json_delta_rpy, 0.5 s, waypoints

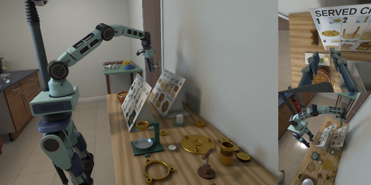R 675 333 271, 21 18 -96, 26 -96 -12, 36. Base. Camera 290 -1101 565, 17 93 -31, 98 -20 -6

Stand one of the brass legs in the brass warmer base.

{"arm": {"position": {"x": 5.7, "y": 108.5, "z": -63.9}, "rotation": {"roll": -3.5, "pitch": -12.0, "yaw": 13.5}}, "base": {"forward": -0.2, "left": -0.1, "turn_left": 0.0}}
